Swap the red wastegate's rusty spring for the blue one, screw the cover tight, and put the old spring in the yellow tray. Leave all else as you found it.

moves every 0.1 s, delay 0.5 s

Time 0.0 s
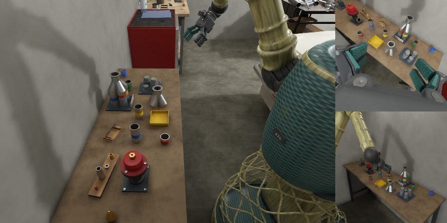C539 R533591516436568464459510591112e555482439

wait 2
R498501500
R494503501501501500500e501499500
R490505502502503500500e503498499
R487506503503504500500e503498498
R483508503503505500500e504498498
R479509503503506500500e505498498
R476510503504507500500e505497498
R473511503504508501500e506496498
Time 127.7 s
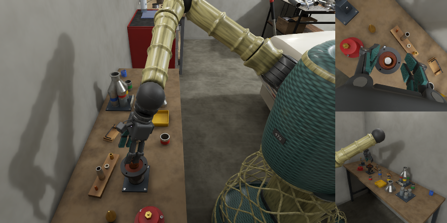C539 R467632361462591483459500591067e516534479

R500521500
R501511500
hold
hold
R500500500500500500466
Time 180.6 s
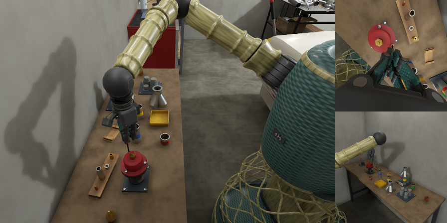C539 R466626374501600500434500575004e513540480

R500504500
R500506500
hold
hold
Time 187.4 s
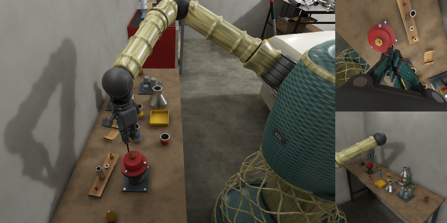C539 R466626374501600501436500577004e513540480

R500504499
R500505500
R500504500
hold
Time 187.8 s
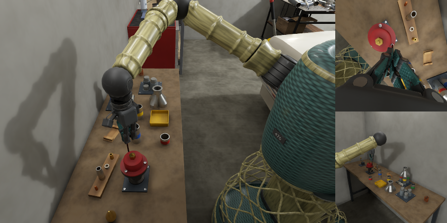C539 R466626374501600501436500577004e512540479

hold
R501500498500512500500e500499499
R502501497500526500500
R502501495499539501500
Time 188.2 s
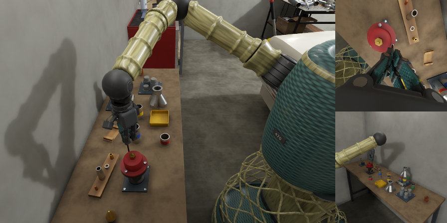C539 R466628374502600502436500577004e512541479

R502501494499548502500e504486492
R501501493500552501500e504486490
R499501493500553501500e504484488
R498501493500553501500e505482486
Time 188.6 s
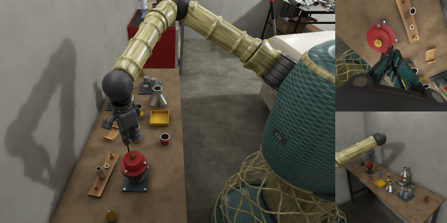C539 R467628373502600502451500587004e512540478

R497501494500555501500e506481485
R496501495500555501500e507480484
R495501496500555501500e507480483
R494501497500555500500e507480481
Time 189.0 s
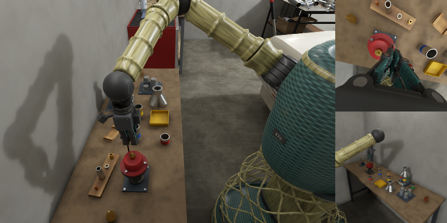C539 R467628371502600500524499597004e514533473

R493502498500555500500e509478479
R494502500501555501500e510477478
R494502501502555501500e511477477
R494502503501555500500e512477475
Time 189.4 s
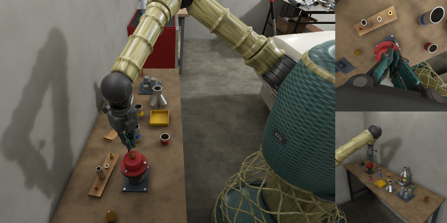C539 R465628368501600499588500548004e517524467

R494502504501555500500e513477473
R496502505501555500500e514478472
R497502506502554500500e515478470
R498502506502546500500e513481473
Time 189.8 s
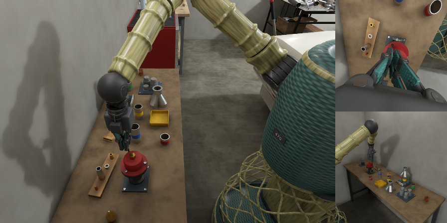C539 R462628368500600498595500467004e521515458

R500502505501534500500
R500499503501520500500
R501495501501507500500
R501493499501494501500
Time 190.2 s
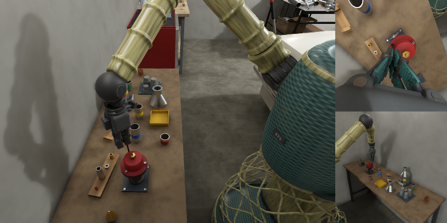C539 R460628370499600498540499408004e527505447

R501493498500484500500
R501497497500472500500
R501501496500463500500e487517523
R502501495500458500500
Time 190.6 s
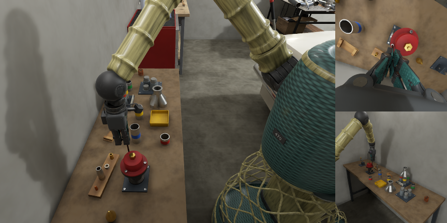C539 R460628371498600499508499400004e530501442

R504500495500457499500
R504500496499462499500
R503500497499467500500e490516518
R503500498500476500500
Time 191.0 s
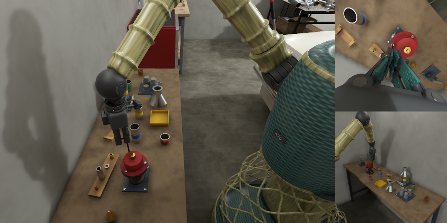C539 R460626370498600499538500408004e529503445

R502499498500486500500
R501500499500494500500
R501500499500498500500
hold
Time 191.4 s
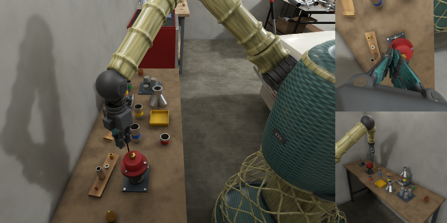C539 R462626369499600498587500450004e523512457

hold
R501501500
R501502500
R500504500
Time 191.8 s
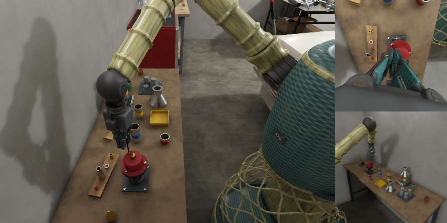C539 R462626368499600498593500462004e522514458

R500505500
R500504499
hold
hold
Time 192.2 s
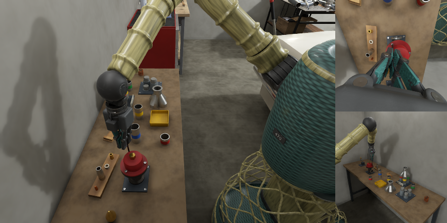C539 R462627368499600498593500462004e522514458

hold
R499501501500511500500e502498498
R498501502500524500500
R497501502500535500500
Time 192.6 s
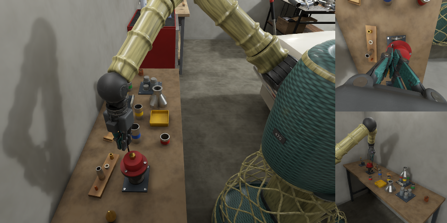C539 R462628368499600498593500462004e521514457

R497501503501544500500e511482477
R497502504501548500500
R497502505501547500500
R498502504501539500500e510485476
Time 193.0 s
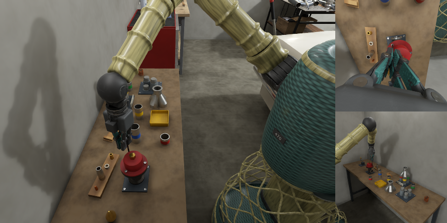C539 R462628369499600497585499447004e523512456

R499502503501529500500
R499502502500517499500
hold
hold
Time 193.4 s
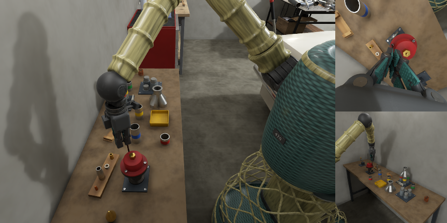C539 R460628370497600498535499406004e528504446

R500502502500514500500
R500502503500524500500
R500502502500518500500
hold
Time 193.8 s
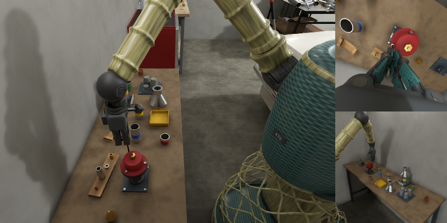C539 R460628371497600500510500401004e530501442

hold
R500502502500515500500
R500502503500524500500e506494486
R500502502500518500500
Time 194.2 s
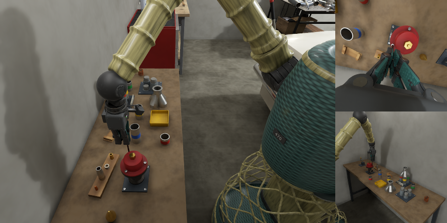C539 R460628372497600500490500401005e532499438

hold
hold
R500502501500504500500
hold
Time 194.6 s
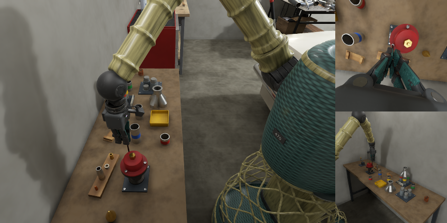C539 R460628372497600501474500404005e534497435

hold
R499501500499496500500
R499500499499491500500
R499497499500493500500
